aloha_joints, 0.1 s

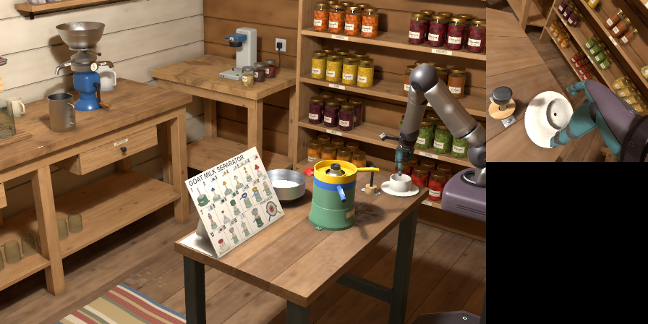R joints -19 43 -44 121 11 1 41, 454 -200 108, -1 1 -100, 46 -89 -1, 96, tips 15 -12 123, 24 105 124, 6 106 125, -10 40 66, -22 39 60. Torso joints 684. Base. Camera -487 2166 1178, 56 -73 -39, -80 -60 0
[-0.326, 0.750, -0.766, 2.105, 0.200, 0.026, 0.718, 1.00, 0.015, -0.012, 0.123, 0.024, 0.105, 0.124, 0.006, 0.106, 0.125, -0.010, 0.040, 0.066, -0.022, 0.039, 0.060, 0.684, 0.000, 0.000, 0.000]

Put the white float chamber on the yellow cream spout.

[-0.256, 0.814, -0.712, 2.103, 0.216, -0.050, 0.730, 1.00, 0.015, -0.012, 0.122, 0.024, 0.106, 0.124, 0.007, 0.107, 0.125, -0.010, 0.041, 0.066, -0.021, 0.039, 0.060, 0.685, 0.000, 0.000, 0.000]
